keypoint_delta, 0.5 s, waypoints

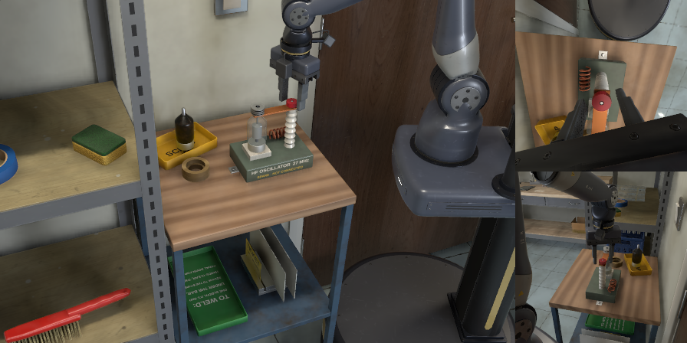R 98 789 1275, 0 100 0, 70 0 -72, 45. Base. Camera 954, 1 62 79, 100 -2 0

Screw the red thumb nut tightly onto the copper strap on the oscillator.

R516453500475501525523501475 B500500500
